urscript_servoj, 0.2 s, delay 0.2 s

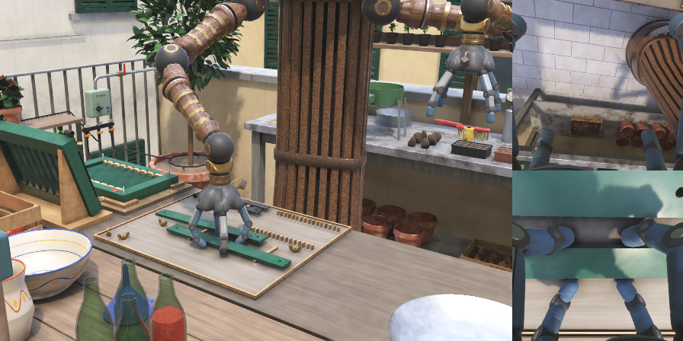R joints 19 70 -111 67 78 -64 24, 731 -58 28, 0 0 -100, 85 52 0, 82, tips 0 -51 179, 51 0 179, 0 51 179, -51 0 179. L joints 105 82 -83 131 88 -101 154, 395 550 404, 0 0 -100, 63 -77 0, 195, tips 0 110 179, 110 0 179, 0 -110 179, -110 0 179. Torso joints 554. Base. Camera 2086 582 728, -89 -35 -31, -37 93 1
servoj([0.3306, 1.2144, -1.9294, 1.1762, 1.3537, -1.1136, 0.4124]) # right
rq_move(148) # right
set_thumb([0.000, -0.051, 0.179]) # right
set_index([0.051, 0.000, 0.179]) # right
set_middle([0.000, 0.051, 0.179]) # right
set_ring([-0.051, 0.000, 0.179]) # right
servoj([1.8313, 1.4237, -1.4432, 2.2779, 1.5369, -1.7642, 2.6915]) # left
rq_move(0) # left
set_thumb([0.000, 0.110, 0.179]) # left
set_index([0.110, 0.000, 0.179]) # left
set_middle([0.000, -0.110, 0.179]) # left
set_ring([-0.110, 0.000, 0.179]) # left
set_torso([0.554])
set_base([0.000, 0.000, 0.0000])

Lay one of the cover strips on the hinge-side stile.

servoj([0.3292, 1.2123, -1.9285, 1.1706, 1.3541, -1.1126, 0.4086]) # right
rq_move(161) # right
set_thumb([0.000, -0.046, 0.179]) # right
set_index([0.046, 0.000, 0.179]) # right
set_middle([0.000, 0.046, 0.179]) # right
set_ring([-0.047, 0.000, 0.179]) # right
